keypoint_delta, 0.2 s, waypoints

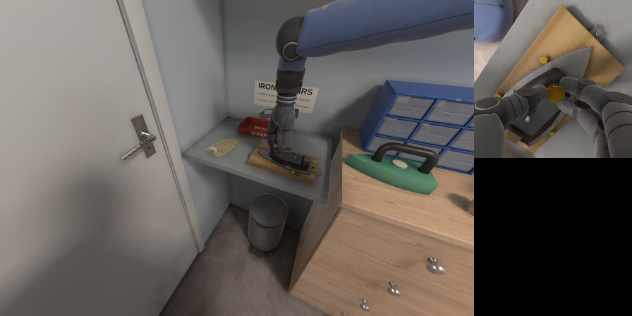R 155 377 537, 0 100 -1, -19 1 98, 14, tips 0 -18 175, 15 18 177, -15 18 177. Base. Camera 1302, 0 62 79, 100 0 0

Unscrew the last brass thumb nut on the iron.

R501499500503501516496500486t500523488i500484492m500483492 B499501500
